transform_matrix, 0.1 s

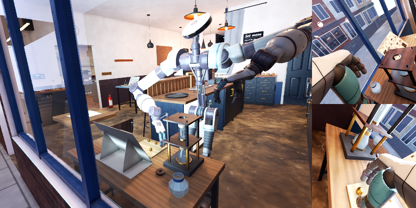R 421 -94 771, 3 3 -100, 64 77 5, 44, tips 22 26 153, 33 90 154, 9 90 154. L 487 393 1155, 19 -17 -97, -74 63 -26, 68, tips 21 -14 153, 34 -102 155, 9 -102 154. Base. Camera 1310 658 1338, -73 -65 -22, -65 76 -6
right matrix: -0.766 0.642 0.034 0.421 0.643 0.765 0.034 -0.094 -0.004 0.048 -0.999 0.771; gripper: 0.044; thumb: 0.022 0.026 0.153; index: 0.033 0.090 0.154; middle: 0.009 0.090 0.154
left matrix: -0.650 -0.735 0.190 0.487 -0.760 0.628 -0.170 0.393 0.006 -0.255 -0.967 1.155; gripper: 0.068; thumb: 0.021 -0.014 0.153; index: 0.034 -0.102 0.155; middle: 0.009 -0.102 0.154
base: 0.000 0.000 0.000

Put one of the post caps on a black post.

right matrix: -0.766 0.642 0.036 0.421 0.643 0.765 0.035 -0.094 -0.005 0.050 -0.999 0.754; gripper: 0.035; thumb: 0.021 0.031 0.153; index: 0.033 0.087 0.154; middle: 0.009 0.085 0.154
left matrix: -0.650 -0.735 0.190 0.487 -0.760 0.628 -0.170 0.394 0.006 -0.255 -0.967 1.156
